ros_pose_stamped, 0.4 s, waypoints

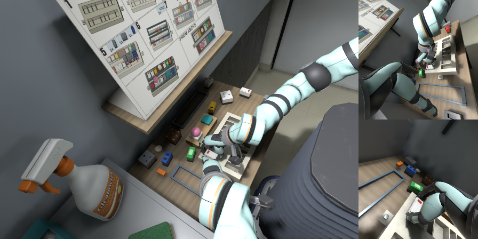R 423 137 48, 0 17 -98, 100 1 0, 38, tips 12 13 104, 15 64 105, 3 64 105. L 349 254 173, 0 0 -100, -71 71 0, 81, tips 13 10 103, 18 -89 104, 3 -90 105. Base. Camera 269 408 671, 43 -44 -79, -82 -56 -14
right_pose: {position: {x: 0.4234, y: 0.1374, z: 0.0481}, orientation: {x: -0.700, y: -0.709, z: -0.061, w: 0.062}}
right_gripper: {position: 0.0382}
right_thumb: {thumb_x: 0.0124, thumb_y: 0.0131, thumb_z: 0.1045}
right_index: {index_x: 0.0148, index_y: 0.0638, index_z: 0.1049}
right_middle: {middle_x: 0.0034, middle_y: 0.0640, middle_z: 0.1052}
left_pose: {position: {x: 0.3487, y: 0.2537, z: 0.1729}, orientation: {x: -0.384, y: 0.923, z: -0.001, w: 0.000}}
left_gripper: {position: 0.0806}
left_thumb: {thumb_x: 0.0128, thumb_y: 0.0103, thumb_z: 0.1033}
left_index: {index_x: 0.0178, index_y: -0.0890, index_z: 0.1043}
left_middle: {middle_x: 0.0034, middle_y: -0.0895, middle_z: 0.1053}
base: {forward: 0.0000, left: 0.0000, turn_left: 0.000}

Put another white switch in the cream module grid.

right_pose: {position: {x: 0.4233, y: 0.1350, z: 0.0384}, orientation: {x: -0.703, y: -0.706, z: -0.057, w: 0.061}}
right_gripper: {position: 0.0232}
right_thumb: {thumb_x: 0.0167, thumb_y: 0.0562, thumb_z: 0.0868}
right_index: {index_x: 0.0169, index_y: 0.0355, index_z: 0.0957}
right_middle: {middle_x: 0.0042, middle_y: 0.0462, middle_z: 0.0997}
left_pose: {position: {x: 0.3496, y: 0.2536, z: 0.1728}, orientation: {x: -0.384, y: 0.923, z: -0.001, w: 0.000}}
